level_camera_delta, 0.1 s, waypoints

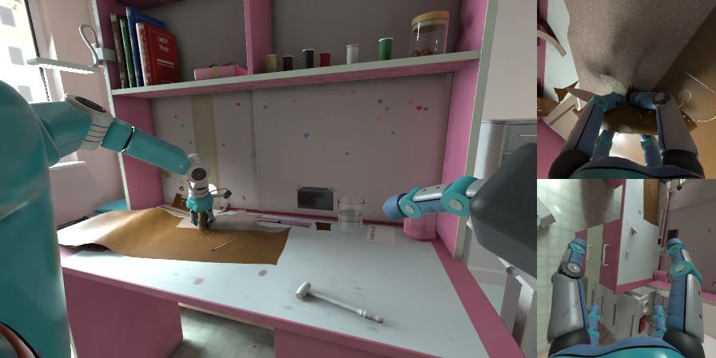R 127 105 124, -10 66 75, 79 -40 46, 126, tips 0 -73 123, 72 0 123, 0 72 123, -72 0 123. L -235 327 813, -9 93 35, 85 26 -45, 12, tips 0 16 121, 9 0 123, 0 -9 123, -9 0 122. Camera 345, -1 22 97, 100 4 0

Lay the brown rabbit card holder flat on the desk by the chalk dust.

R500500500 L501478500500502500501t500503501i498500499m500502499r500500500
